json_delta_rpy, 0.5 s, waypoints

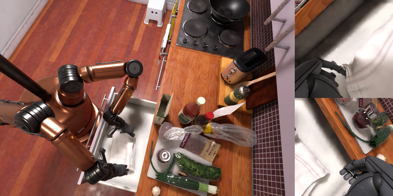R 514 165 924, -15 -21 -97, 55 80 -25, 45, tips 13 11 105, 18 68 105, 4 68 105, -11 68 102. L 365 297 754, 8 -15 -98, -65 -76 6, 49, tips 9 7 104, 17 -73 105, 5 -37 58, -9 -35 52. Camera 549 261 1833, -29 24 -93, 52 85 6

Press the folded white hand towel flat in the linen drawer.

{"right": {"position": {"x": 0.1, "y": 0.0, "z": -0.1}, "grip": 0.56, "thumb": {"thumb_x": 0.0, "thumb_y": 0.1, "thumb_z": 0.0}, "index": {"index_x": -0.1, "index_y": 0.4, "index_z": 0.6}, "middle": {"middle_x": 0.1, "middle_y": 0.2, "middle_z": -0.1}}, "left": {"position": {"x": -2.4, "y": -5.8, "z": -3.0}, "rotation": {"roll": 1.2, "pitch": -1.2, "yaw": -0.3}, "thumb": {"thumb_x": -0.4, "thumb_y": -0.8, "thumb_z": -0.2}, "index": {"index_x": -0.7, "index_y": 0.4, "index_z": 0.0}, "middle": {"middle_x": 0.0, "middle_y": 0.0, "middle_z": 0.1}, "ring": {"ring_x": 0.0, "ring_y": 0.5, "ring_z": -0.7}}}
